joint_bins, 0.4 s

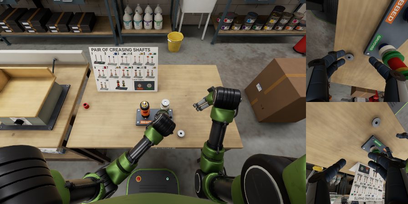R joints 7 -2 140 -12 -94 -136, 470 -253 250, 28 25 -93, -67 75 1, 52, tips 0 -35 145, 12 34 146, -12 34 146. L joints -49 -2 116 -29 -83 -116, 392 -83 118, 5 -25 -97, 97 24 -1, 57, tips 0 38 146, 12 -36 147, -12 -36 147. Torso joints 706. Base. Head 0 58. Camera 101 -1 857, 52 0 -85, 0 -100 0

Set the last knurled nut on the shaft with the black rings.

127 128 128 128 128 128 107 128 128 128 128 128 128 128 128 128 106 153 80 119 137 146 115 128 128 128 128 128 128 128 128 128 128 128 128 128 128 128
